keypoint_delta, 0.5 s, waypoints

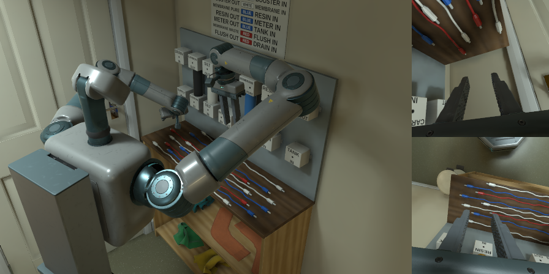R 86 639 1151, 14 99 -1, -65 10 75, 43. L -209 861 1617, -30 62 72, -92 0 -38, 44. Base. Camera 1042, -1 52 85, 100 2 0

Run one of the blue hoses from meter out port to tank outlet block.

R512628538536472474609477458 L508529507522501509480501491 B500500500
